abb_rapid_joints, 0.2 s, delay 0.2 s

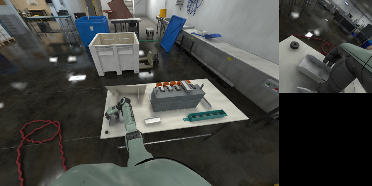R joints -52 31 59 42 -82 -81, 335 558 34, -7 8 -99, -63 77 11, 64, tips 19 15 149, 30 100 150, 8 98 150, -13 48 80. Torso joints 659. Base. Head 37 45. Camera 95 49 881, 57 42 -71, 60 -80 0
MoveAbsJ [-51.5,31.1,59.3,42.4,-82.0,-80.7], vmax, fine, tool0;
g_MoveTo 64.3;
Set_thumb [19.5,15.3,148.9];
Set_index [30.3,99.8,150.2];
Set_middle [7.9,97.6,149.9];
Set_ring [-13.2,48.1,79.9];
Set_torso [658.5];
Set_base [0.0,0.0,0.0];
Set_head [36.6,45.1];

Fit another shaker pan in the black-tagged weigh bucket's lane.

MoveAbsJ [-51.5,31.0,59.4,42.4,-82.0,-80.7], vmax, fine, tool0;
g_MoveTo 57.9;
Set_thumb [19.4,19.5,148.9];
Set_index [30.3,94.9,150.2];
Set_middle [7.9,92.1,150.3];
Set_ring [-13.2,48.2,80.4];
Set_base [-0.1,0.0,0.0];
